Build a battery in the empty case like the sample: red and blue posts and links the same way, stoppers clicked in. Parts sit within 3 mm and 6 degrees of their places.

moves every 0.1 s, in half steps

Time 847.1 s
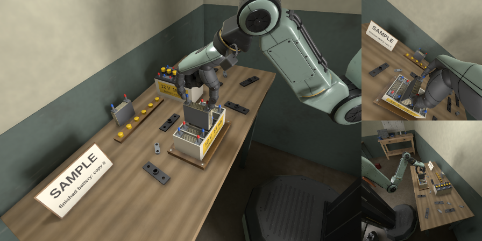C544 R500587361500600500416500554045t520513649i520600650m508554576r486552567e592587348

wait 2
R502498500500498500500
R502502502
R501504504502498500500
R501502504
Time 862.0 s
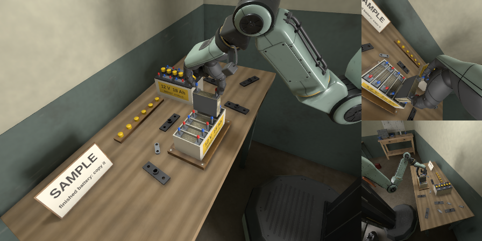C544 R507587374515596522416500554045t520512649i519599650m508553576r486551568e591587348

R502502498
R502504498
R502504498
R502506500
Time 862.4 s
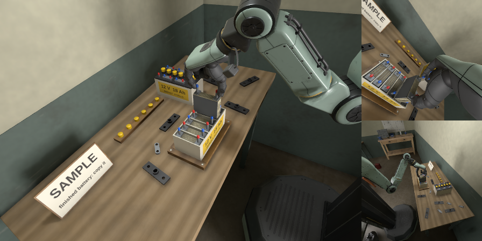C544 R507588374514597521416500554045t520512649i519599650m508553576r486551568e593587348

R500508500
R500508500500500502500
R500506498
R502506498
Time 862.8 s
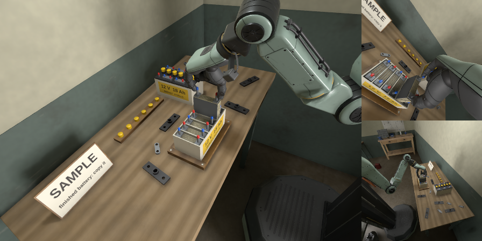C544 R507591374513597521416500554045t520512649i519599650m508553576r486551568e595587348

R500506500
R500508500
R500508500
R502508500
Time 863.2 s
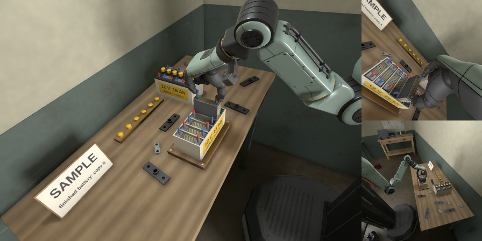C544 R507594374513597521416500554045t520512649i519599650m508553576r486551568e597588348

R502506498
R500506498
R500506500
R500508500
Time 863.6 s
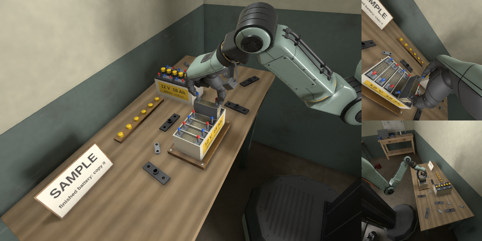C544 R507596374513597521416500554045t520512649i519599650m508553576r486551568e599588348

R500508500
R500508500
R500506498
R502506498
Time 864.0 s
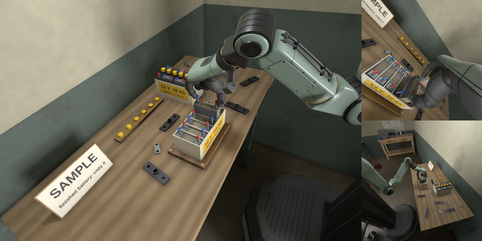C544 R507598374513597521416500554045t520512649i519599650m508553576r486551568e600588348

R502506500
R500508500
R500508500
R500508498
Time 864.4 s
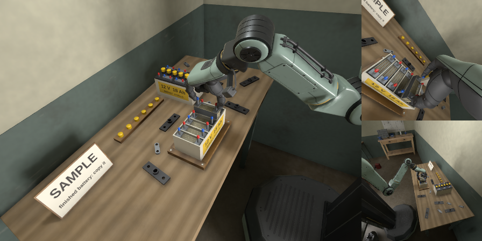C544 R507601374513597521416500554045t520512649i519599650m508553576r486551568e602588348

R500506498
R500506500
R500506500
R500508500
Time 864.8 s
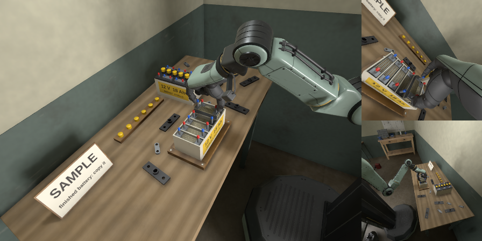C544 R507603374513597521416500554045t520512649i519599650m508553576r486551568e603588348

R502508498
R502508498
R500506500
R500506500
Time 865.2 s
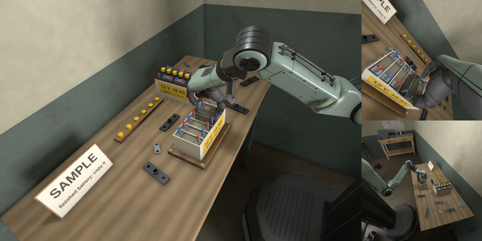C544 R507606374513597521416500554045t520512649i519599650m508553576r486551568e604589348

R500506500
R500508500
R500506500
R500506498
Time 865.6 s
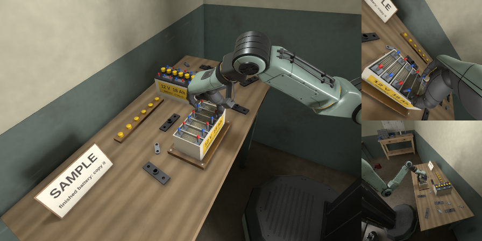C544 R507608374513597521416500554045t520512649i519599650m508553576r486551568e605589348

hold
hold
R502500500498500500500t501520498i502480498m500501499r500501499
R502502500t501507500i501492500
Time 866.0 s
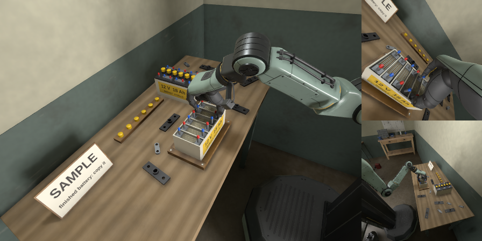C544 R507609374513597520416500554045t520512649i519599650m508554576r486551568e606589348

R502502500498500502500t500499500i500501500m500499500r500499500
Rm500499501r500499501
hold
Rt500499500i501500500
